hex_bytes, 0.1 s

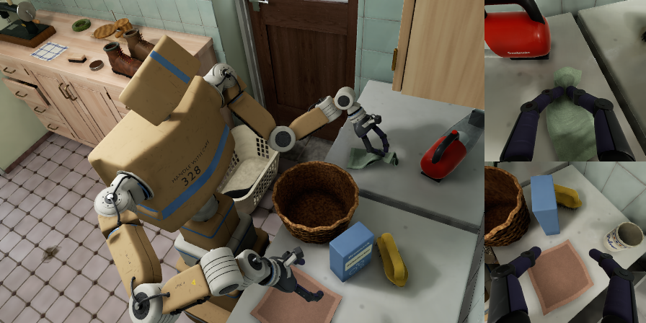R 1 938 419, 57 79 23, 37 0 -93, 78, tips 0 -48 146, 0 47 147. L 311 1057 912, 49 72 -49, -71 0 -70, 2, tips 0 9 146, 0 -9 147. Camera 1139, -14 74 66, 98 18 0

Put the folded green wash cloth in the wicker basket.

80080080080080080061B80080080080080080080E7F4804800800800FFF800800800800800800
